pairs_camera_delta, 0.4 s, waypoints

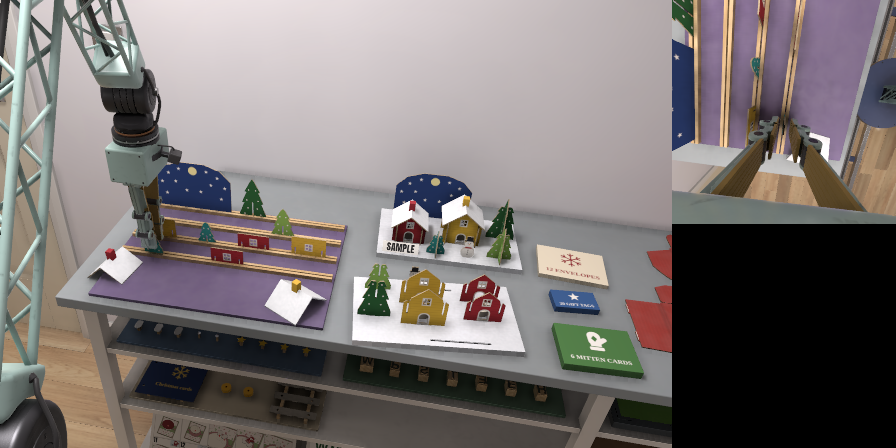R -411 23 1310, -5 82 57, -15 56 -82, 22. Camera 857, 5 -82 -57

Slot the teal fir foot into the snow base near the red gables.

position x=+0 y=+0 z=+0 rotation rx=+0.1 ry=-0.4 rz=-0.3 grip=-22
